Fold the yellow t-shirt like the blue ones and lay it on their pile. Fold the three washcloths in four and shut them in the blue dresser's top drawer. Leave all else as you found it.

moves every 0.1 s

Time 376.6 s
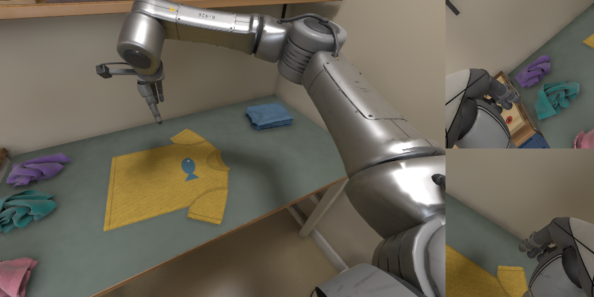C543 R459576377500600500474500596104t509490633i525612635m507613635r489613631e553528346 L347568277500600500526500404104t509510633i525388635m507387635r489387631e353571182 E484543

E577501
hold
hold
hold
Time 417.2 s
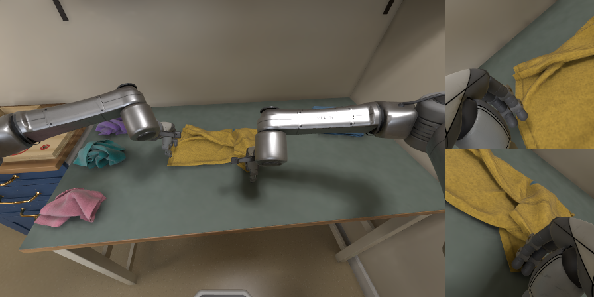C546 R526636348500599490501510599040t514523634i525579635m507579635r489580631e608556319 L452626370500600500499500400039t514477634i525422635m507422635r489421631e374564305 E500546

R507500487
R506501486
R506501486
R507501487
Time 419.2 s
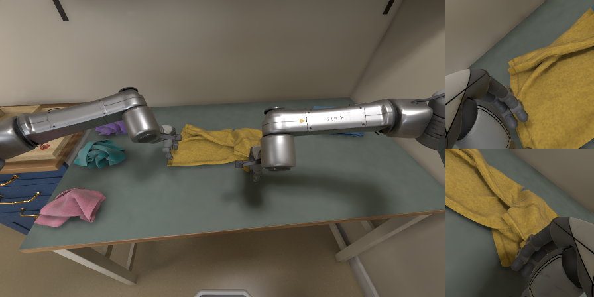C546 R527631347500600496501504600034t515526634i525575635m507576635r489576631e611553317 L452629368500600497499497400033t515473634i525424635m506424635r489424631e374565305 E500546

R488498529t500501500i500499500m500499500r500499500 L501505496500500500500t500501500i500501500m500501500r500501500
R490501527t500501500i500499500r500499500 L502507495t499500500r500501500
R492509522t499497500i500501500m500499500 L501512495t500489498i499506499m500504500
R495517517t500499500 L501516496t500501501i500500501m500500501
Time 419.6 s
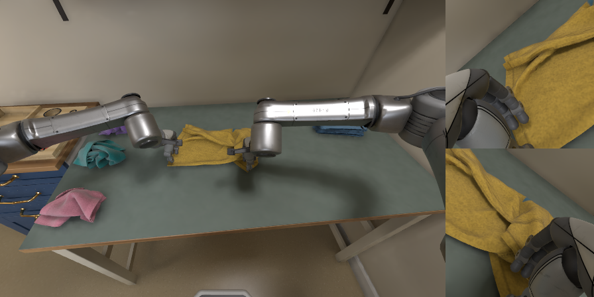C546 R523633358500600496501504600030t515528634i525573635m507575635r489575631e606555320 L453634367500600497499497400022t516466633i524429634m506427635r489425631e375567304 E500546

R498513509 L501511498t500497500i500502500m500501500
Lt499507501i501497500
R500499499 Li500499500
hold
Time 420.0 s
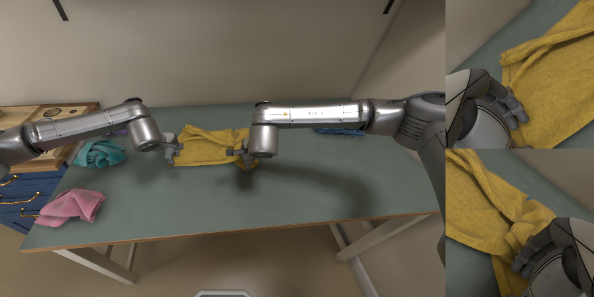C546 R522636360500600497501503600030t515528634i525573635m506574635r489575631e604557321 L453636367500600497499497400029t515472634i525427635m506426635r489425631e375569304 E500546

hold
R501500500 L500500500
R501501499 L500501499
L500502499
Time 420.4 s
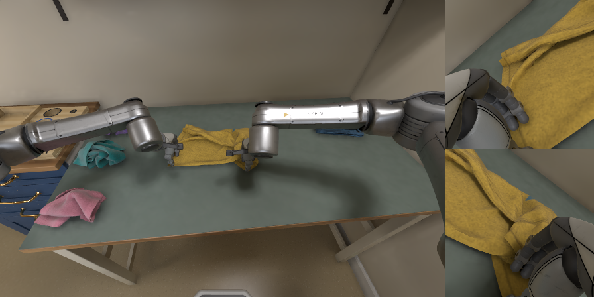C546 R523636360500600497501503600030t515528634i525573635m506574635r489575631e605557321 L453636367500600497499497400030t515472634i525427635m506426635r489425631e375569304 E500546

R500500499 L500503499
R500501499 L500503499
L501502499
R501501499 L501502499
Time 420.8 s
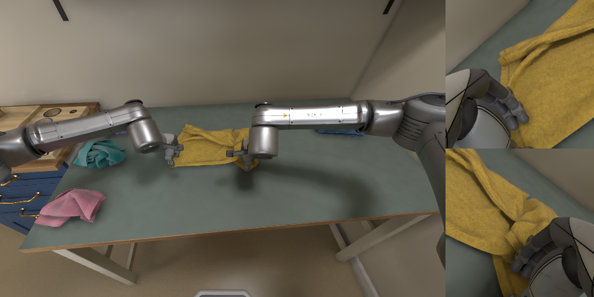C546 R523637360500600497501503600030t515528634i525573635m506574635r489575631e604558321 L453637367500600497499497400029t515472634i524427635m506427635r489425631e375569304 E500546

R501501499
R500502499t500502500i500498500m500498500r500498500 L500502498r500503500
Rt501512497i499494498m500497499r500495500 Lt501488498i500506499m500502500r500506500
Rt502526492i499486496m500493498r500495500 Lt502476493i499513497m500506499
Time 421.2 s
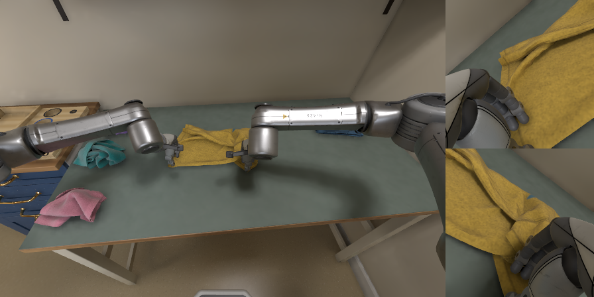C546 R522637360500600497501503600020t516535632i524569634m506572634r489571631e604558321 L453637367500600498499498400022t516466633i525429635m506428635r489430631e375570304 E500546

R501501499t503533487i498482494m500490497r500496500 L500503498t503468488i498518494m500509497
Rt501521492i499488497m500493498r500497500 Lt501481493i499513496m500508498r500503500
R500500499t496479507i501511504m500505503r500503500 Lt498498500i500503500m500503500r500503500
R500500499m500508503 L501501498t496522507i501488504m500493503r500496500
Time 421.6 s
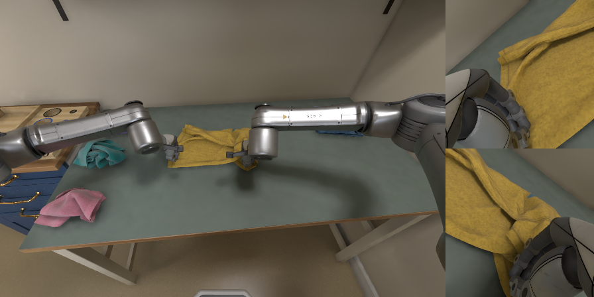C546 R522638360500600497501503600007t518543631i524564634m506567634r489570631e604558321 L453638367500600497499497400000t519450628i524438633m507435633r489433631e375570304 E500546

R501499499r499504500 L500499499500500500500i501486504m500491504
Ri501508501m500505501 Li502484503m500490503
Ri501506501m500503501 Li502487502m500492502
Ri501506501 Li501490502m500494502
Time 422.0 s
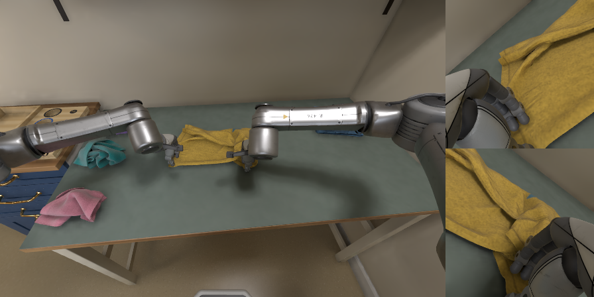C546 R523637360500600497501503600026t515529634i525571635m506571635r488573631e604558321 L453637367500600498499498400026t515470634i525428635m507427635r489428631e375570304 E500546

Li501491502
Rm500502501
Li501494501m500497501
Lm500498501
hold
Li501495501m500499501
hold
Ri501503501
Li501496501m500499501
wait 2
R500502500t500501500i500503501 Li501498500m499500500
Rt500502499i500501500m500500501r501496500 Lt500499500i500501500m500501500r500503500
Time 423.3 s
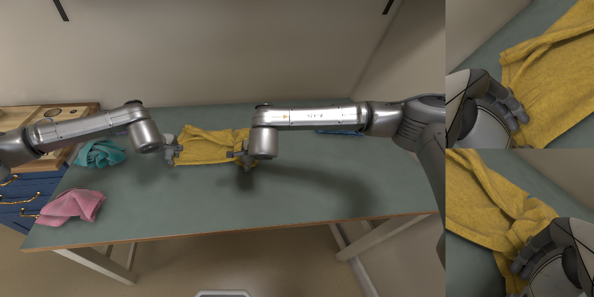C546 R523637360500600497501503600026t515530634i525571635m506572635r488573631e604558321 L452637367500600498499498400027t515470634i525427636m506428636r489428631e375569304 E500546

Rt501513497i499494499m500497499r501494500 Lt501489497i499508498m500504498r500506500
Rt502522493i499489497m500494498 Lt502479493i498513496m500507497
Rt502525491i498486495m500493497r500497500 L501503498t502474491i498516495m500508497
Rt502525488i498484494m500491497r500498500 Lt502475489i498516494m500509497r500502500
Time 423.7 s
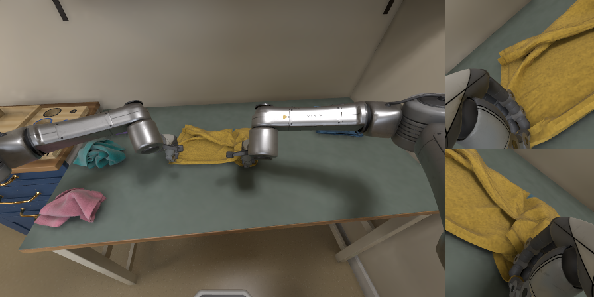C546 R523638360500600497501503600000t519548629i524563633m506565633r489567631e604558321 L453638367500600498499498400000t519452629i524438633m506435633r489434631e375570304 E500546

R500501498t501517492r500498500 Lt501481491i499513495m500507498r500502500
Rt500514494i499489497m500497500r500498500 Lt501484492i499513495r500503500
Rt500511496i499490497r500497500 Lt500489495i499512496m500502500r500503500
R501502499t499506499i500493499r500497500 Lt499497499i499508498m500501501r500503500
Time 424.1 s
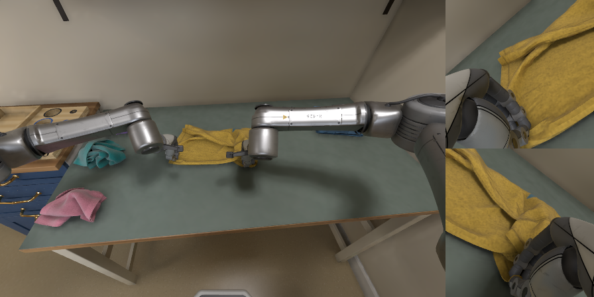C546 R523638360500600497501503600000t519549630i524563634m507563633r489564631e604558321 L453638367500600497499497400000t520447627i524440633m507438632r489437631e375570304 E500546

Rt499501500i500495499m500500501r500497500 L501502499t498503502i500504499m500500501r500503500
Rt499500501r500497500 Lt498504503i500502500m500500501
Rt499498501i500497500 Lt498506503i500501500m500499501
R500502498t499504499i499494499m500498500 Lt499497500i499505499m500501501r500501500
